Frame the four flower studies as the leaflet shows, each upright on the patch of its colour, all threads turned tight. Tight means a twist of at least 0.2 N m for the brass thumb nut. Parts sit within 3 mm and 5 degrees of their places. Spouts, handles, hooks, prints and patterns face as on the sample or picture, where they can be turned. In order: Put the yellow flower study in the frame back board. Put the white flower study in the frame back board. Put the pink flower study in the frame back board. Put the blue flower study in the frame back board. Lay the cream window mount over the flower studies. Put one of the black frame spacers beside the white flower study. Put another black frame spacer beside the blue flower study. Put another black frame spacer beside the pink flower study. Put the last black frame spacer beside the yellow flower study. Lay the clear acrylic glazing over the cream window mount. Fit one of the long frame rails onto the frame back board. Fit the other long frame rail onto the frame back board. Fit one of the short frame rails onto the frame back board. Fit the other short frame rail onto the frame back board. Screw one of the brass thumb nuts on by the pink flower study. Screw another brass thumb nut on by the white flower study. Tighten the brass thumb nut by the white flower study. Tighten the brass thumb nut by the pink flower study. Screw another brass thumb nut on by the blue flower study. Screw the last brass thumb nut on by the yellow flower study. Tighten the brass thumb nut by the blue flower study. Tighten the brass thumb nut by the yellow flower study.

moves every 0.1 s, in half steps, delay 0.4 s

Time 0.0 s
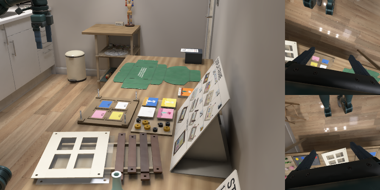C523 R370565467500600500503500600110e321525412 L392572562501600500503500600110e330534601

hold
B502501500
B508504499
B517508497
B525512495
B533515494
B539518493
B546521492
B551523491
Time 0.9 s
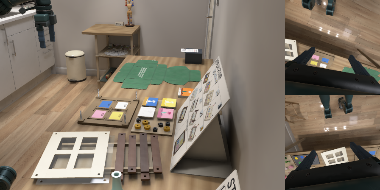C523 R375565469501600500503500600110e324525414 L397572564501600500503500600110e334534602

B556525490
B559527489
B561528489
B562529489
B563529488
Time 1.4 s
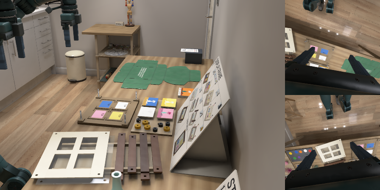C523 R398565476500600500506500600110e344525422 L424572570501600500506500600110e359534610

B562528488
B560527489
B557526490
B552524491
B546521492
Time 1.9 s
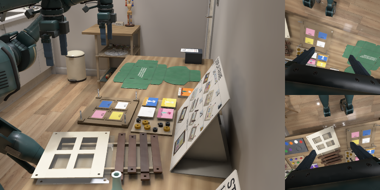C523 R431565484500600500511500599110e375525433 L461572578501600500511500599110e398534620

B540518493
B534516494
B527513495
B519509496
B511505498
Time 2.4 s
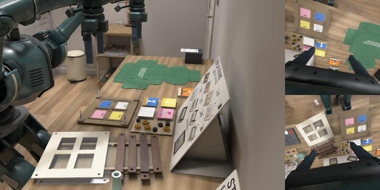C523 R460565491500600500514500599110e403525441 L493572583500600500514500599110e433534628

hold
hold
hold
hold
hold
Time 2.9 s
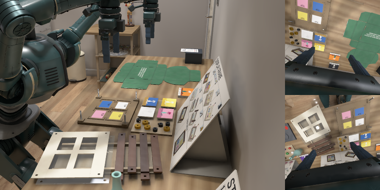C523 R472565493500600500515500599110e415525445 L506572584500600500516500599110e449534631

R492516489500498500460 L509518491500482500460
R484536476500496500460 L519540477500462500500
R478558461500494500460 L531564463500444500500
R470574452500494500460e473532443 L538578456500428500500e537520468
R468582448500492500460e468536440 L541586451500420500500e547530464
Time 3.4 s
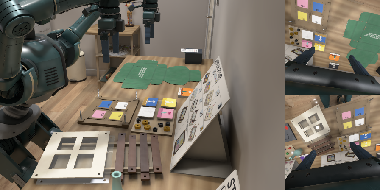C523 R471565493500600500515500599110e415525445 L505572584501600499514500599110e448534631

R468582448500492500460 L543586451500420500500e549536462
R465584447500492502500e478564435 L543588451500418498500e546540458
R465582447500492502500e478572437 L543588451500418498500e544544457
R465580447500492500500e469564446 L541588449500420498500
R466582449500492500500e464564451 L541588451500420498500e540546447
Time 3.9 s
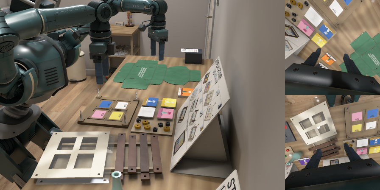C523 R464583481501600500509500600067e409532432 L515592573500600500454500589070e457539624

R466584449500492500500e464578451 L534584458500432498500e536554458
R468582448498492500500e461580458 L528582469500448500500e527548465
R471580456498492500500e465574467 L514564484500470500500
R479576467e472564476 L503544495
R487560482500498500500 L500524500
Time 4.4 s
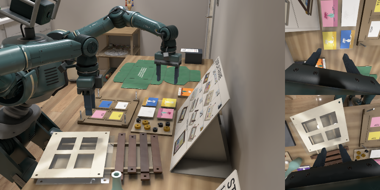C523 R454606466500600501502499600041e401550416 L526616560501600500406500533070e469550610

R495540495
R500520498
hold
hold
hold
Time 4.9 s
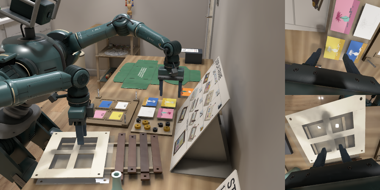C523 R449625458500600500497500600041e393568407 L529629557500600500401500516070e474559605

L498514500498500500500
L496528501
L494534501
L496530501
L498524500
L500518500
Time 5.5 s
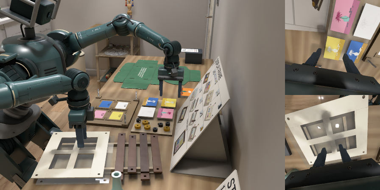C523 R449627457500600500497500600041e393569407 L529630557501600500401501516070e474559606

L500510500
hold
hold
L500500500500500500481
hold
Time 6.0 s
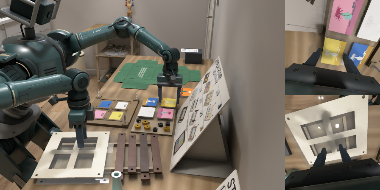C523 R449627457500600500497500600041e393569407 L528637557500600499401500516070e475562606

hold
hold
hold
hold
L500478500
L498454498
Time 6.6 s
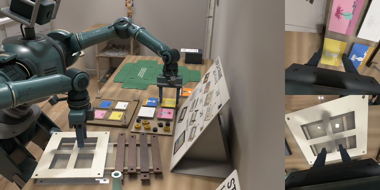C523 R449627457500600500497500600041e393569407 L528637557500600499401500516063e475562606

L489430496
L474422490
L444446478
L416480469e476456516
L403496464
L401500463
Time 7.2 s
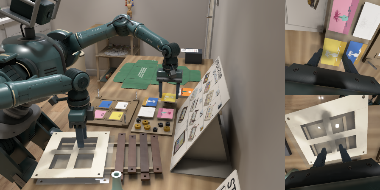C523 R449627457500600500497500600041e393569407 L526626556501600499401501516063e472556608

L401500463
L401500463
L403498462e484468486
L401500461e482468478
L405506464e486474474
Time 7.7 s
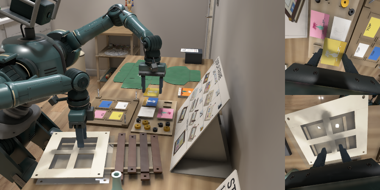C523 R449627457500600500497500600041e393569407 L505622548501600500401501516063e467547611

L414516469e491482471
L446536478e504498473
L476554492e513514478
L494554499e516518483
L500538500e511514490
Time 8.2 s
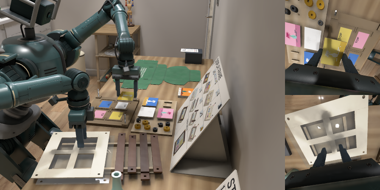C523 R449627457500600500497500600041e393569407 L476623537501600500401501516063e463538605

L500520500e505508495
Le502502498
hold
hold
L500502488502500502500
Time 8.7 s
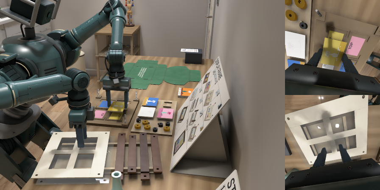C523 R449627457500600500497500600041e393569407 L471633535500600499401500516063e465541601

L497502478505500503500
R500500500 L496504472505500505500
L496504472505500505500
L497506478
L498510488502500502500
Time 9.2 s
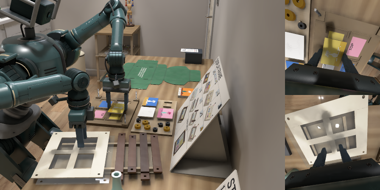C523 R449627457500600500497500600041e393569407 L471635534500600500401500516063e466542599

L499510496
L500510500
L500506498
hold
L502500498
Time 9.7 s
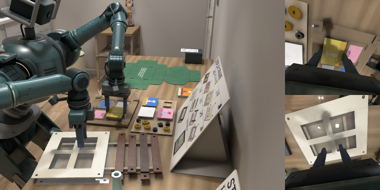C523 R449627457500600500497500600041e393569407 L470636528496600504401496516063e467545592

L502500498
L502502498498500498500
L500502498495500495500
L500504500493500493500
L500504500493500495500
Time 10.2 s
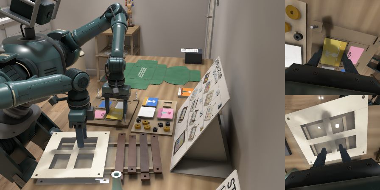C523 R449627457500600500497500600041e393569407 L470638528496600504401495516063e468545591

hold
hold
hold
L500500500500500500510
L500500500500500500504
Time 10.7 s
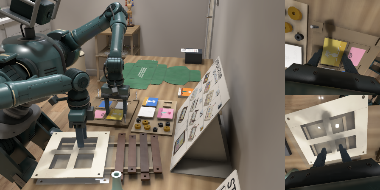C523 R449627457500600500497500600041e393569407 L470638528500600500401500516063e467544592

hold
hold
hold
hold
hold
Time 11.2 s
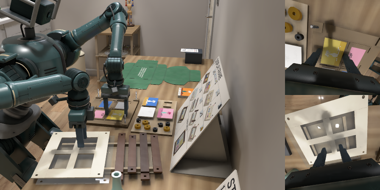C523 R449627457500600500497500600041e393569407 L470638528500600500401500516068e467544592

L500480500
L502456500500500500503
L506432501
L516420501e479470521
L548442507
L579474512
L598496517502500500500
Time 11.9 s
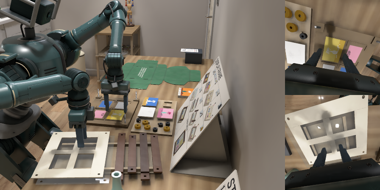C523 R449627457500600500497500600041e393569407 L471632528500600500401500516070e466543594

L600502517
L591510514
L579520514
L550528508
L519528503e505510493
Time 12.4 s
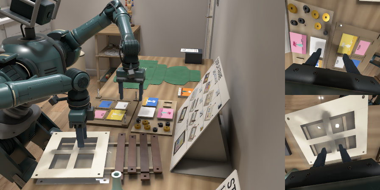C523 R449627457500600500497500600041e393569407 L489622531500600500401500516070e466542599

L502518500
hold
hold
hold
L500516498
